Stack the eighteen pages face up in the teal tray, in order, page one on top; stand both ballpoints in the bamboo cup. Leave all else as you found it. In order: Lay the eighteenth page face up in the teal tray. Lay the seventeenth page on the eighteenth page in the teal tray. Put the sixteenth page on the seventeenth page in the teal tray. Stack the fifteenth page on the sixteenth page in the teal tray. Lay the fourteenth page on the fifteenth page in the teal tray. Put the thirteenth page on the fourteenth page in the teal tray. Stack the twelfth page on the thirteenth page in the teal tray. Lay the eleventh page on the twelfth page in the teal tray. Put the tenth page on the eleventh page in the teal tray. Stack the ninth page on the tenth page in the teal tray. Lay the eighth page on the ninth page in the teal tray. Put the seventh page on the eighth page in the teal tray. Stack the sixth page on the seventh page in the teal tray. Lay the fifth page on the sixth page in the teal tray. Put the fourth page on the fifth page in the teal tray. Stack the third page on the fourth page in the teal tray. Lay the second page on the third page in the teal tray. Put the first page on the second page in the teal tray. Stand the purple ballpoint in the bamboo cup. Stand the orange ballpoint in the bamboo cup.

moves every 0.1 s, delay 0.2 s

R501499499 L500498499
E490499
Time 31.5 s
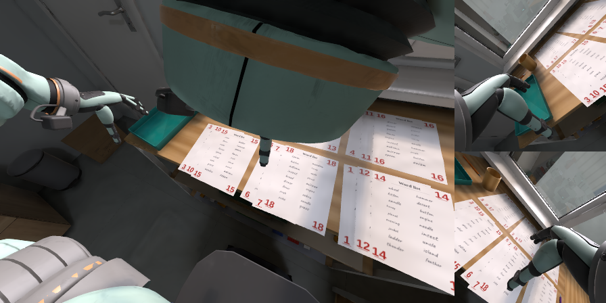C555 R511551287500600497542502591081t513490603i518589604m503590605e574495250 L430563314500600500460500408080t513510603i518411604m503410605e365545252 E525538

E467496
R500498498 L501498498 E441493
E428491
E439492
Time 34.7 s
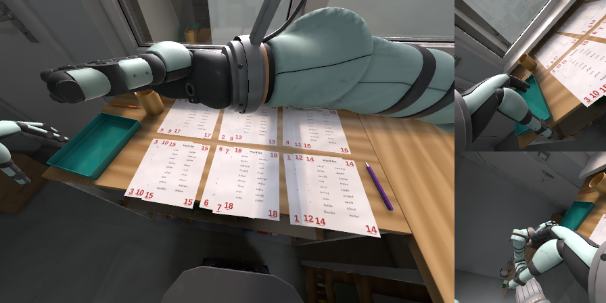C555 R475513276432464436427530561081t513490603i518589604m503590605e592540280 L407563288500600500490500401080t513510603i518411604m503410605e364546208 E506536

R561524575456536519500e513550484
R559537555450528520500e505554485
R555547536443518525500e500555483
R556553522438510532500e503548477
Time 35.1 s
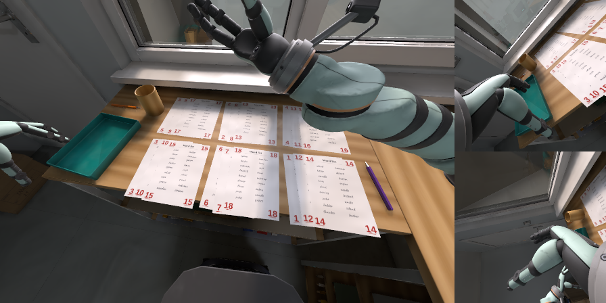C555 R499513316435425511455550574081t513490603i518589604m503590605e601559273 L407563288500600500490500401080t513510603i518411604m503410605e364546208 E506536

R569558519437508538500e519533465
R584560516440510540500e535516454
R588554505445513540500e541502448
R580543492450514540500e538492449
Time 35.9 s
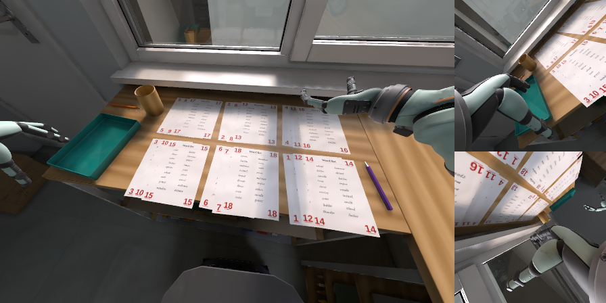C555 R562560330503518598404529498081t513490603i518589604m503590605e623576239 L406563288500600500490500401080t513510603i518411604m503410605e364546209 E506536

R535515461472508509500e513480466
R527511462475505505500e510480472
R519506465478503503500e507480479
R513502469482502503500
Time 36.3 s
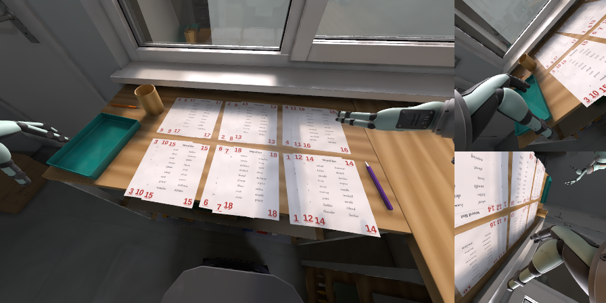C555 R580569314507563577400502507081t513490603i518589604m503590605e631568221 L407563288500600500490500401080t513510603i518411604m503410605e364546209 E506536

R509499474485502502500
R506498479488501501500
R503497485492500501500
R502498490495500501500
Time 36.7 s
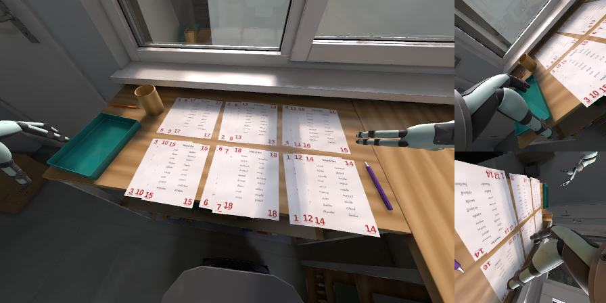C555 R587572300506582557401500510081t513490603i518589604m503590605e633560213 L407563288500600500490500401080t513510603i518411604m503410605e364546209 E506536

hold
R500498498
hold
hold
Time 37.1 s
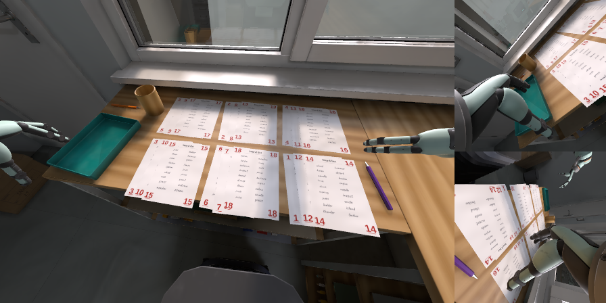C555 R588572295505587550401500510081t513490603i518589604m503590605e634558210 L407563288500600500490500401080t513510603i518411604m503410605e364546209 E506536

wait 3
R500498498
hold
hold
R500498499
Rt500499500i500502500
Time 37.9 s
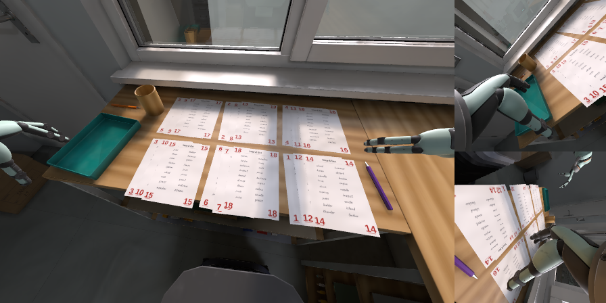C555 R588572295505587550401500510081t513490603i518589604m503590605e634558210 L407563288500600500490500401080t513510603i518411604m503410605e364546209 E506536

Rt500493497i500508496m500504498
Rt500486493i500516491m500512493
Rt499483489i500521487m500515491
Rt500485488i500515489m500514490
Ri500510491m500510492
Rt500496495i500506494m500507494
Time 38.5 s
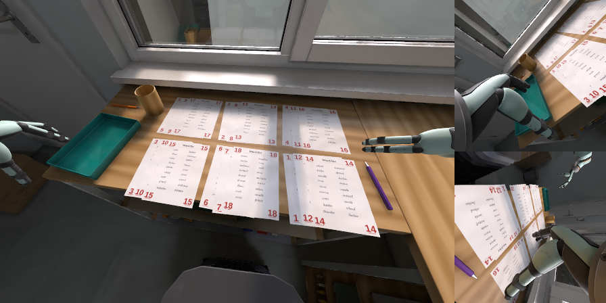C555 R588571295505587550401500510081t512478598i518600599m503599600e634557210 L407563288500600500490500401080t513510603i518411604m503410605e364546209 E506536

Ri500505494
Rt500499499i500501497
L500499499500501500500
L502501500500504502500
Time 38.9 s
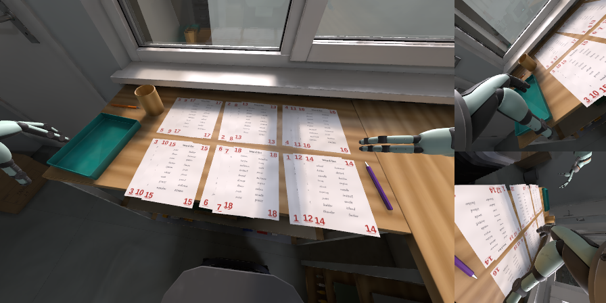C555 R588571295505587550401500510081t512469589i518611590m503610592e634557210 L407563288500600500490500401080t513510603i518411604m503410605e364546209 E506536

L505503502499509504500e498503509
L508506505499516506500e499505517
L510508507499523508500e499506520
L513510508499529511500e500505526
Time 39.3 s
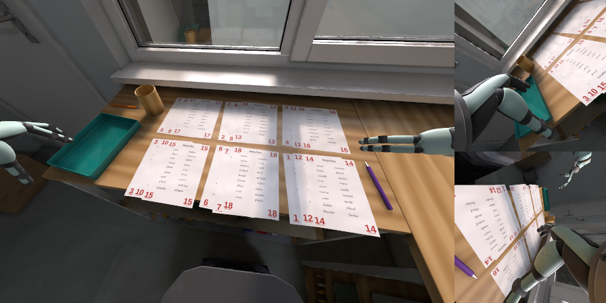C555 R588571295505587550401500510081t512469589i518610589m503611591e634558210 L408564289497600499483499401080t513510603i518411604m503410605e363546211 E506536

L516511510500534514500e500505530
L517510512501539516500e501501533
L517509513501544518500e503497535
L516507515503547520500e504493535
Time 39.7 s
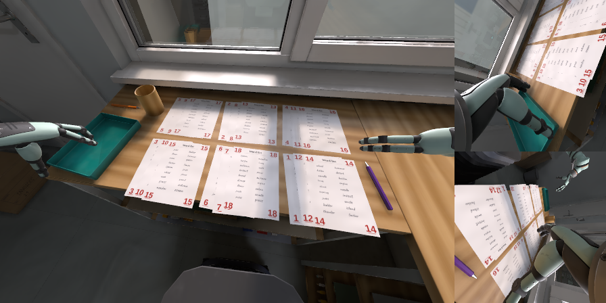C555 R588571295505587550401500510081t513469589i518610589m503611591e634557210 L413569293480598503444491418080t513510603i518411604m503410605e363549221 E506536

Re500500500 L514505517504549522500e506491533
L511501517505551523500e506486530
L508499517505550523500e508482527
L505497517504549522500e508479522
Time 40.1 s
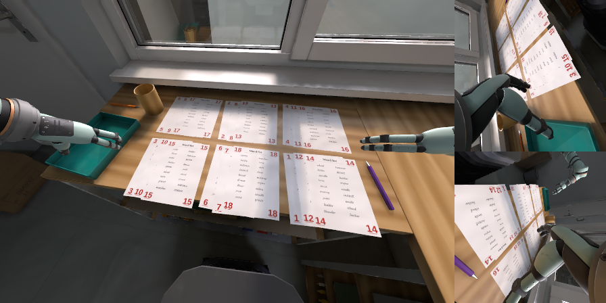C555 R588571295505587550401500510081t513469589i518610589m503611591e634557210 L419572301461588528409469472080t513510603i518411604m503410605e365546236 E506536

L500494517504547521500e508478516
L496492515504544520500e507478510
L493491512503541519500e506478505
L490490510502537517500e505481502
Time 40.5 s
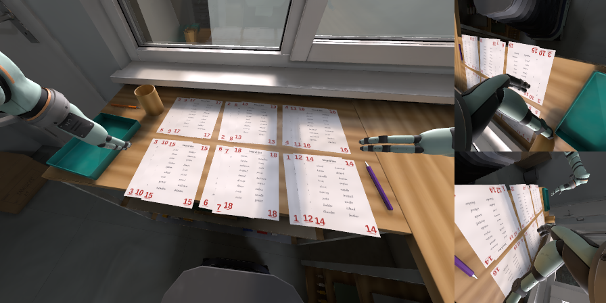C555 R588571295505587550401500510081t513469589i518610589m503611591e634557210 L422571310467572561428439534080t513510603i518411604m503410605e369537245 E506536

L488490508501533515500e503485499
L488491505500528512500e502487497
L489492503500523509500e502490496
L490493501500519507500e501494496
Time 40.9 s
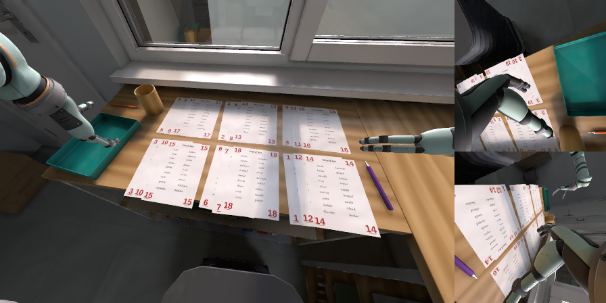C555 R588571295505587550401500510081t513469589i518610589m503611591e634557210 L419567316490564576475424560080t513510603i518411604m503410605e371528245 E506536

L492494500500515506500e500497497
L494496500500509504500
L497498499500504502500
L498499499
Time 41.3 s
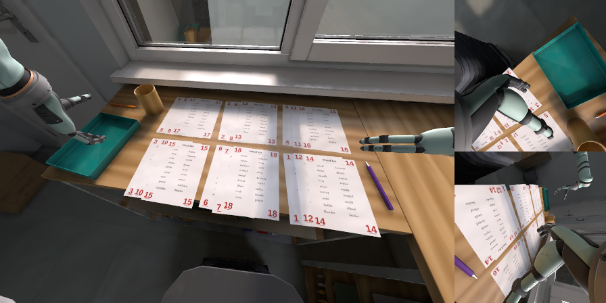C555 R588571295505587550401500510081t513469589i518610589m503611591e634557210 L415564318506564576503423564080t513510603i518411604m503410605e371523242 E506536

L499499499500501500500
hold
hold
L500498499
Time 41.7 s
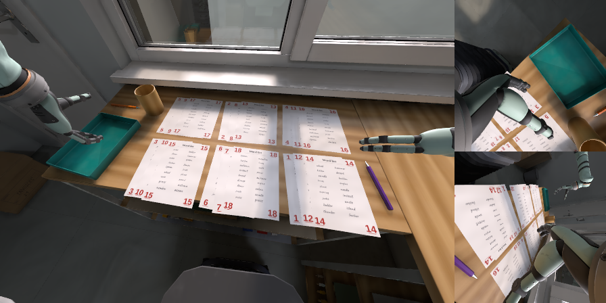C555 R588571295505587550401500510081t513469589i518610589m503611591e634557210 L414564318508564576507424564080t513510603i518411604m503410605e371523242 E506536

hold
Lm500502500
Li498500500m500517498
Li496500500m500540486
Li496500500m501548466
Li497500500m502535461
